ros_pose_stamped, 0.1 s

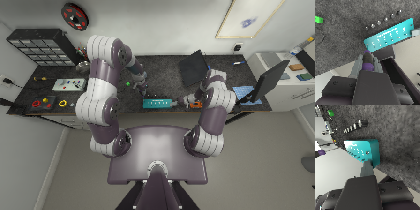R 395 -119 47, -1 81 -59, 2 -59 -81, 0. L 428 113 198, -1 0 -100, -57 -82 0, 30. Base. Head 0 64. Camera 0 0 856, 44 0 -90, 0 -100 0
right_pose: {position: {x: 0.3946, y: -0.1194, z: 0.0465}, orientation: {x: -0.892, y: -0.011, z: 0.000, w: 0.453}}
right_gripper: {position: 0.0000}
left_pose: {position: {x: 0.4284, y: 0.1134, z: 0.1976}, orientation: {x: -0.955, y: 0.298, z: 0.003, w: 0.001}}
left_gripper: {position: 0.0300}
base: {forward: 0.0000, left: 0.0000, turn_left: 0.000}
head: {pan: 0.000, tilt: 1.119}

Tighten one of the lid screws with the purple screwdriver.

right_pose: {position: {x: 0.3945, y: -0.1186, z: 0.0401}, orientation: {x: -0.896, y: -0.009, z: 0.000, w: 0.445}}
left_pose: {position: {x: 0.4280, y: 0.1123, z: 0.1922}, orientation: {x: -0.852, y: 0.523, z: -0.001, w: 0.003}}
left_gripper: {position: 0.0005}
base: {forward: -0.0001, left: -0.0001, turn_left: 0.000}
